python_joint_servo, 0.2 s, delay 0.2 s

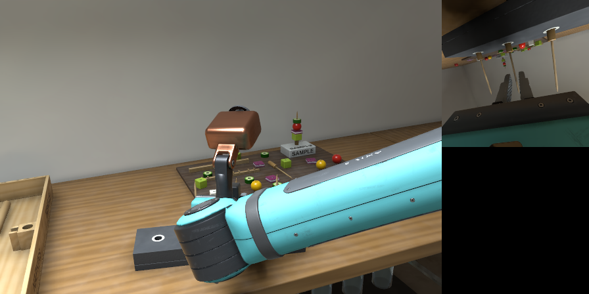R joints -71 -6 121 -81 76 113, 442 436 106, 95 -18 -25, 19 98 0, 16. Base. Camera -182 475 419, 95 -3 -32, -4 -100 -5
arm.servo_j([-1.231, -0.097, 2.109, -1.407, 1.330, 1.972])
arm.gripper.move(0.016)
base.move(0.000, 0.000, 0.000)

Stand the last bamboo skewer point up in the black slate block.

arm.servo_j([-1.198, -0.194, 2.039, -1.301, 1.264, 1.734])
